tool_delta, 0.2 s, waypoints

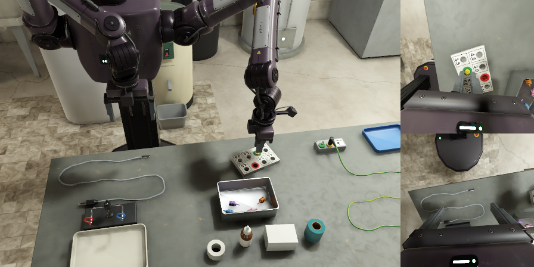R -202 720 783, 0 100 0, 100 0 7, 110. L 195 866 795, -1 100 0, 7 0 -100, 14. Camera 917, 0 71 70, 100 0 0

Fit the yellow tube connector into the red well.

R500500499500500500500 L500500508500500500500
